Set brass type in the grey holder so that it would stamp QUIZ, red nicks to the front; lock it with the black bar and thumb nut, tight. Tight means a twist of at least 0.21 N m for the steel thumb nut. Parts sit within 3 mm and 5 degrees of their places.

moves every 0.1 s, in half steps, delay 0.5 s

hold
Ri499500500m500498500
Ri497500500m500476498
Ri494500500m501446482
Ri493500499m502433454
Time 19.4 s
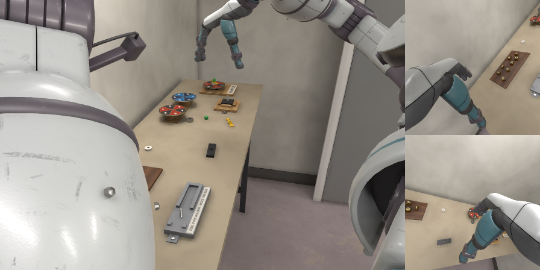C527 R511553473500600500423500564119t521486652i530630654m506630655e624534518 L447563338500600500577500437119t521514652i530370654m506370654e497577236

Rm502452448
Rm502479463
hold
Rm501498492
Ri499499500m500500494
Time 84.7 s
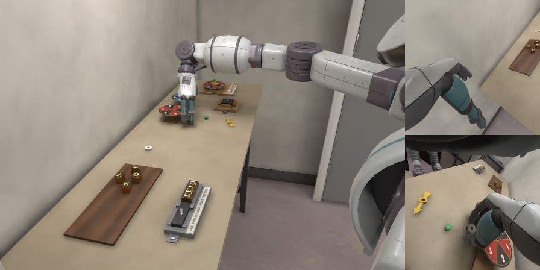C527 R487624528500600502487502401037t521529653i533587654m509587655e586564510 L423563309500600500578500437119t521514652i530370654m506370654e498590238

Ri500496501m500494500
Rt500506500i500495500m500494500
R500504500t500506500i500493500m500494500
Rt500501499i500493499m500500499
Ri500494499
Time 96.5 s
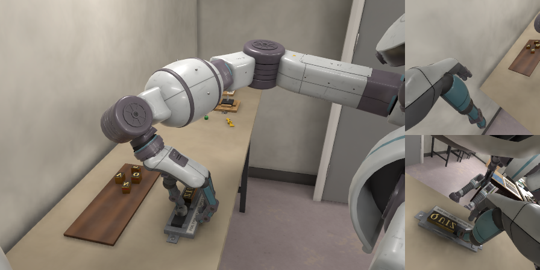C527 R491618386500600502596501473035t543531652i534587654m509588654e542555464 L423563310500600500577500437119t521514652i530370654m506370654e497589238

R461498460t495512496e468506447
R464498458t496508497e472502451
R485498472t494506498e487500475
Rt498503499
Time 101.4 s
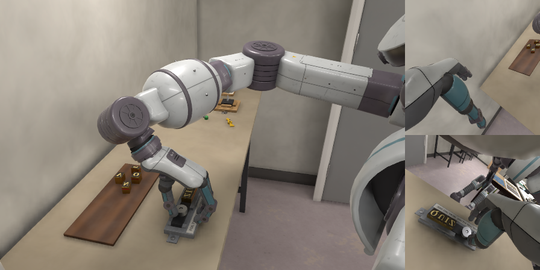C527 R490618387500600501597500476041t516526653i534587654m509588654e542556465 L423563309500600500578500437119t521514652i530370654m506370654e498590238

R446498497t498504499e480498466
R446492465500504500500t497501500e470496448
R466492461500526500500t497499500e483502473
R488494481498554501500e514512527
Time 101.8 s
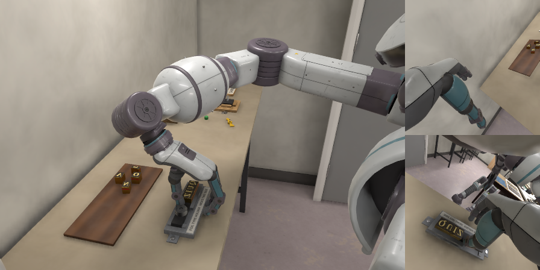C527 R496618391499600501597501475046t524521654i534587654m509588654e546555471 L423563310500600500577500437119t521514652i530370654m506370654e497590238

R500498500496576502500e535538565
R501496506496588500500
R501498502495596498500
R501500497493596499500e566502587
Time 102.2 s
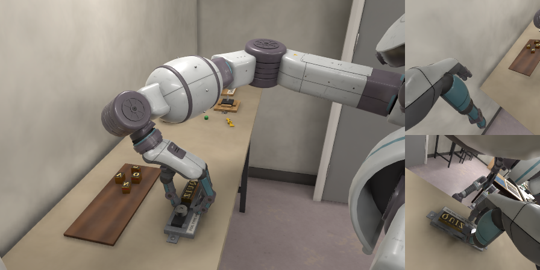C527 R489618390500600501597500475037t523530653i534587654m509588654e543555466 L423563310500600500578500437119t521514652i530370654m506370654e498589238

R503500496493588499500
R502500499493578499500e562480567
R503500501495564498500
R501500502495548498500
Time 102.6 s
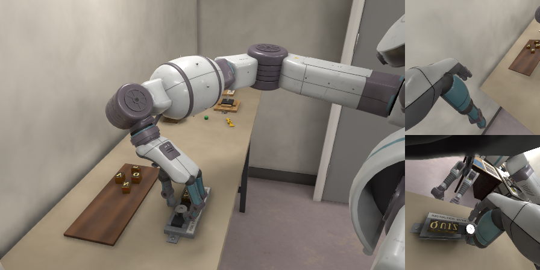C527 R487617388500600500575500434038t521529653i534587654m509588654e548559474 L423563310500600500577500437119t521514652i530370654m506370654e498590238

R502502499495526498500
R500500500497510499500
hold
hold
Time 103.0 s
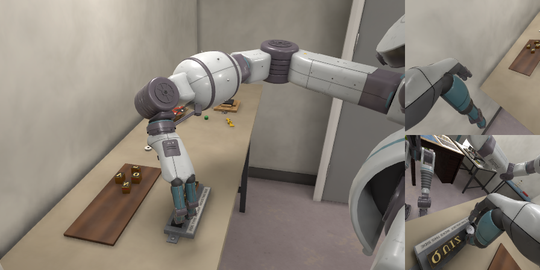C527 R487617387500600497522498403038t521529653i534587654m509588654e560558488 L423563309500600500578500437119t521514652i530370654m506370654e498590238

R502508504t500501500i499499500m501498500
R503512505t500504500i499496500m501495500
R503512505m500495500
R501508502t500503500i500496500m500495500
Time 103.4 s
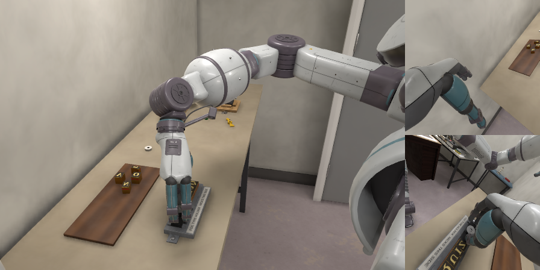C527 R487617387500600495500495400038t521529653i534587654m509588654e564556493 L423563309500600500578500437119t521514652i530370654m506370654e498590238

Rt501503500i500496500m500495500
Rt501503500i500496500m500495500
Ri500496500m500495500
R499508498498504501500t501504500i500496500m500495500
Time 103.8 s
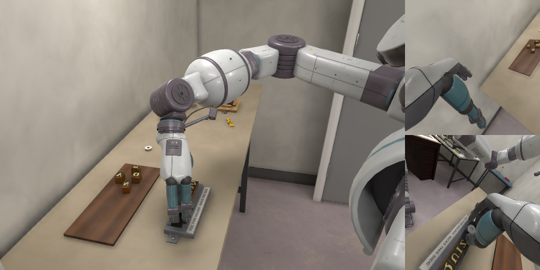C527 R487618388500600495500495400035t521530653i533586654m509586654e565556494 L423563309500600500578500437119t521514652i530370654m506370654e498590238

R499508498498522501500t501505500i500496500m500500499e519482515
R502508499498544501500i500496500m500501499e531456520
R504508498498560501500t501505500i500496500m500501500e537428519
R504508498498570501500t501505500i500501500e540400508
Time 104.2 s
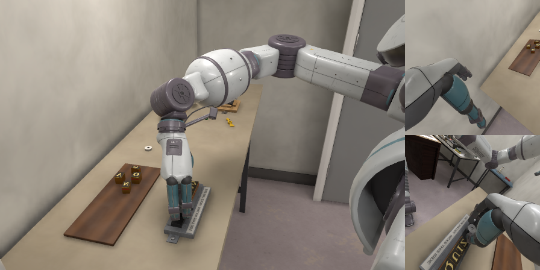C527 R487618389500600496500496400027t521532653i533581654m509579654e565556494 L423563309500600500578500437119t521514652i530370654m506370654e498590238

R501508497496566502500t503504499i500498499m500498499e533384489
R501508497496554502500t505510498i499495498m499495498
R501508497496542502500t506514496i499492497m499494497
R501508497498538501500
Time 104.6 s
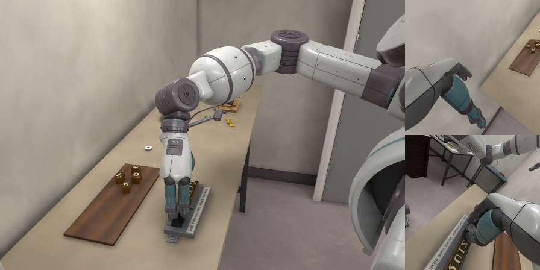C527 R487618389498600496480496402021t519535653i534576655m509578654e570547496 L423563309500600500578500437119t521514652i530370654m506370654e498590238

R501508497498536501500t506515497i498492498m500496499
R501506497498536501500i498492498e502398427
R503508496497534499500t507514497e500436448
R503508496497534499500e499484485
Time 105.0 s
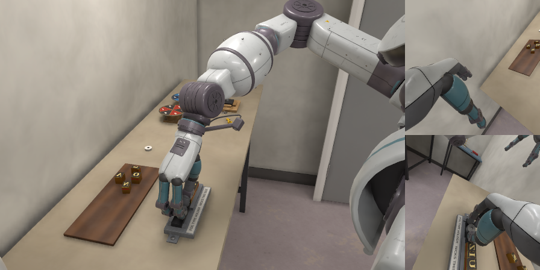C527 R487618389496600497445495417018t518537653i534576654m509576653e574529493 L424563309500600500578500437119t521514652i530370654m506370654e498590238

R501508497500532500500e495530521
R501506497500532500500e492560540
R501506497498534501500e488570542
R501508497500548500500
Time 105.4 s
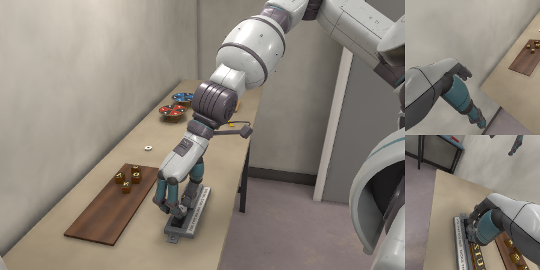C527 R487618389495600497426494433016t518538653i534575654m509574653e575508481 L424563309500600500578500437119t521514652i530370654m506370654e497589238

R501506497500568500500
R501506497501580502500e453544484
R501508497501578502500e444570489
R501508497500566500500t510514497m500495498e444572484
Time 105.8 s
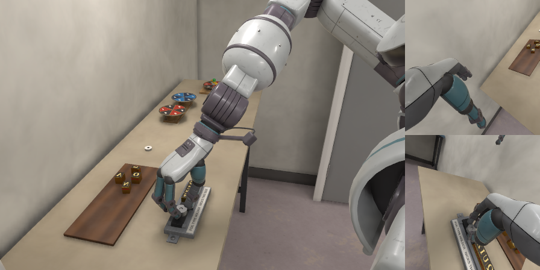C527 R487618389495600498413494452016t518538653i534575654m509575653e575509482 L423563310500600500578500437119t521514652i530370654m506370654e498590238

R501506497502552499500e452544473
R501506497502534499500
Rt513514497
R501506497502506499500
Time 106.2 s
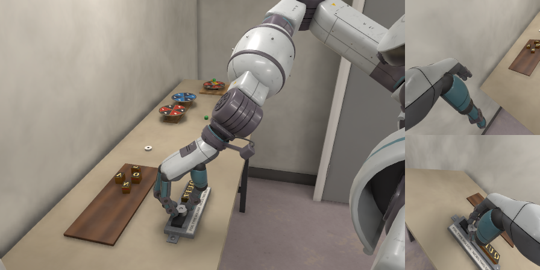C527 R487618388493600499401493492017t516538653i534575654m509576654e570518484 L423563309500600500578500437119t521514652i530370654m506370654e498589238

hold
R499504498
Rt501507498i499496499m500497499
Rt495500499i500501500m501500500
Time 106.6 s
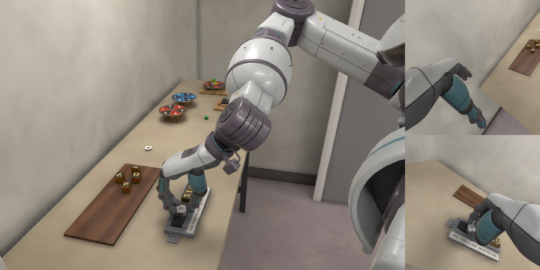C527 R487618388493600501404493528016t515539652i534575654m509575653e562528481 L423563310500600500578500437119t521514652i530370654m506370654e498589238

Rt495499499m500501500
Ri500501500
Rt498500500i500501500m500501500
Rt499499500i500501500m500502500
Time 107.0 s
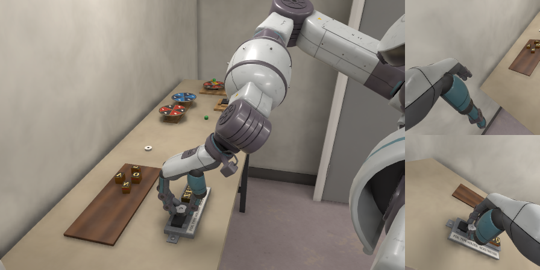C527 R487618388494600502405493531017t522538653i534575654m509576653e561528480 L423563309500600500578500437119t521514652i530370654m506370654e498590238

Rt499497500i500504500m500504500
Rt499496500m500504500
Rt499498500m500503500
Rt501500500i500502500
Rt503501501m500500501
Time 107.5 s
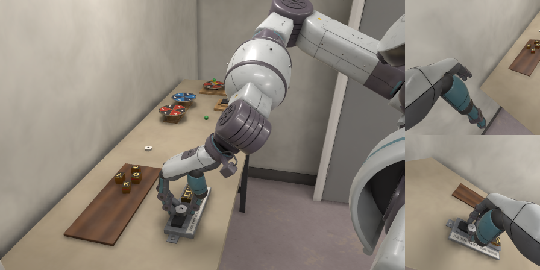C527 R487618388494600502405493531021t518536653i534577655m509577654e561528480 L423563309500600500578500437119t521514652i530370654m506370654e498590238

Rm500500501
Rt503500500
Ri499500500
Rt501500500
R500496500500496500500i500501500m500501500
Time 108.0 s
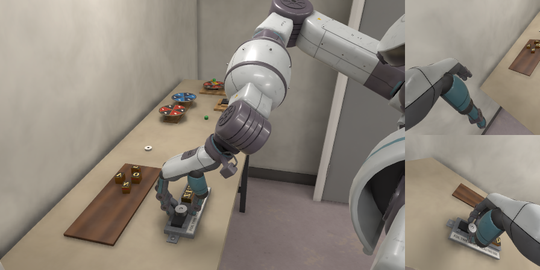C527 R487619388494600502405493531028t518533653i534581655m509582654e561528480 L423563309500600500578500437119t521514652i530370654m506370654e498589238

R500486500500486500500i500501500e515490510
R500480500500468500500e531488529
R501482502501446497500e545496546
R501490502501428497500e550512557
R499494503499418498500e552512556
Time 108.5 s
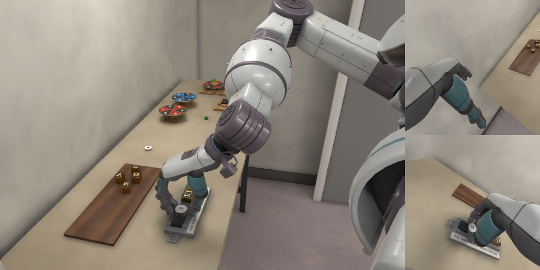C527 R487618388494600502405493531028t521533653i533582655m509582654e561528480 L423563309500600500578500437119t521514652i530370654m506370654e498589238

R500498500498420496500e543498538
R500498500498430496500e531486520
R500500500496440497500
R498498501497444499500
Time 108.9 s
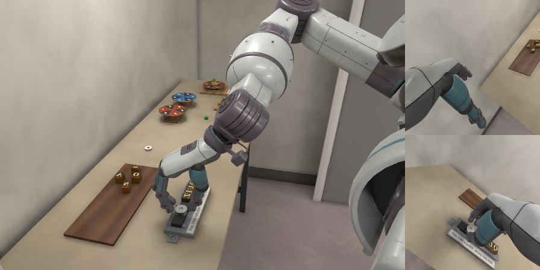C527 R487615388495600502400495504028t521534653i534583655m509583655e566526484 L423563309500600500577500437119t521514652i530370654m506370654e498590238

R498500501497444499500e502562530
R498500501497444499500e492610536
R499504503497444499500
R499504503497438499500
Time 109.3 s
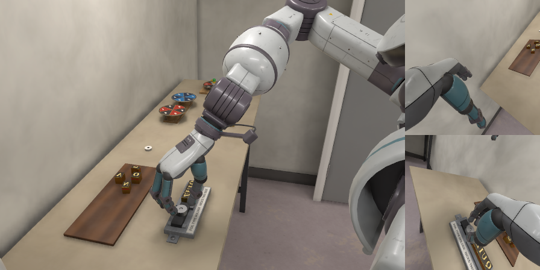C527 R487615388496600500412497453029t521534653i534583655m509583655e574526492 L423563309500600500578500437119t521514652i530370654m506370654e498590238

R500502500497432499500
R500506500497432499500
R500510500497434499500e459576474
R500516500499446498500
